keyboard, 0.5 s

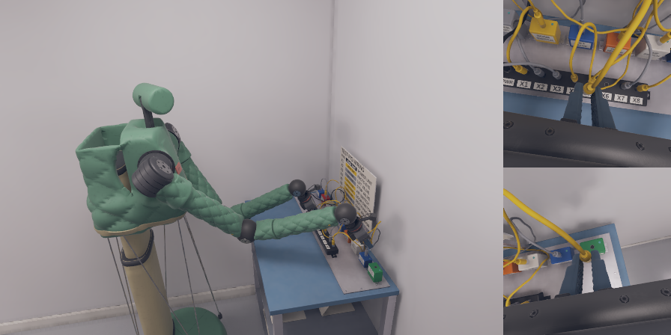R 444 931 1133, 54 84 7, 12 1 -99, 14. L 287 977 1463, 54 84 10, 8 7 -99, 14. Base. Camera 1135, -3 42 91, 100 7 0

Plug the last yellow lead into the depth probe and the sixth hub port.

R> d31 f78 w1 l1 x14 L> d33 f66 s37 k2 q3 l1 x14
